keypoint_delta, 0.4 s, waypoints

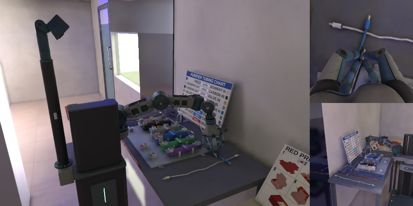R 343 694 1188, 15 97 -17, -98 16 7, 22, tips 0 -20 158, 20 0 157, 0 20 157, -21 0 157. Base. Camera 728, -1 32 95, 100 2 0

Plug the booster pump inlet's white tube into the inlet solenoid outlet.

R500510499504499499496500500t500500500i500500500m500500500r500500501 B500500500
